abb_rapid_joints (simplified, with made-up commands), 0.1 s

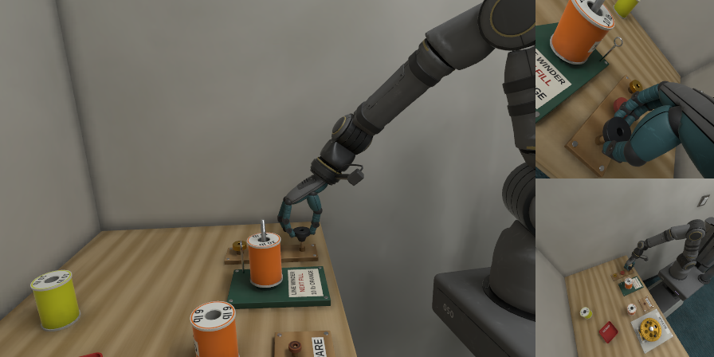R joints 20 7 -28 125 57 31 -85, 381 -236 57, 0 0 -100, 99 -13 0, 28, tips 13 19 104, 20 59 105, 6 60 105. Torso joints 507. Base. Camera 520 452 366, -11 -96 -27, -99 13 -6
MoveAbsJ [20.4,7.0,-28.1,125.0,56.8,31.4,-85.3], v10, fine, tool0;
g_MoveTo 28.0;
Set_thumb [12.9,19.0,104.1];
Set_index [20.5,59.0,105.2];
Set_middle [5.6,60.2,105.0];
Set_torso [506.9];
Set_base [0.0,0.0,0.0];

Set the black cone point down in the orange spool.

MoveAbsJ [17.4,-0.3,-28.6,120.7,39.5,36.1,-66.6], v300, fine, tool0;
g_MoveTo 13.6;
Set_thumb [13.9,32.0,101.1];
Set_index [19.0,51.2,103.1];
Set_middle [4.7,53.2,103.0];
Set_base [-0.1,-0.1,0.0];
